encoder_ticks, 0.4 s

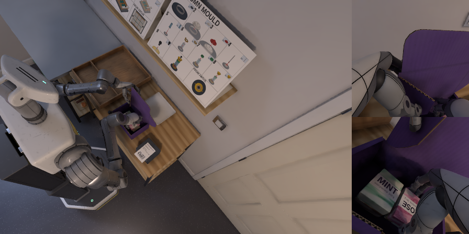R joints 10 12 -60 109 -22 -92 59, 448 -34 47, 0 -14 -99, 100 0 0, 65, tips 12 9 134, 25 89 135, 7 90 135, -11 46 60. L joints 6 23 -30 124 27 -62 55, 523 66 163, -4 -67 -74, -100 5 0, 57, tips 12 -14 135, 26 -86 136, 7 -87 135, -11 -43 72. Torso joints 916. Base. Camera 127 -466 1400, 39 20 -90, 75 -63 19
2158,2187,1362,3287,1793,1005,2716,65,12,9,134,25,89,135,7,90,135,-11,46,60,2118,2315,1710,3462,2355,1348,2673,57,12,-14,135,26,-86,136,7,-87,135,-11,-43,72,916,0,0,2048

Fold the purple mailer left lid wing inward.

2157,2188,1361,3284,1795,1009,2718,50,13,28,133,25,80,135,6,81,134,-11,46,61,2118,2313,1710,3461,2354,1348,2674,52,13,-14,134,26,-81,136,7,-82,135,-12,-43,71,916,0,0,2048
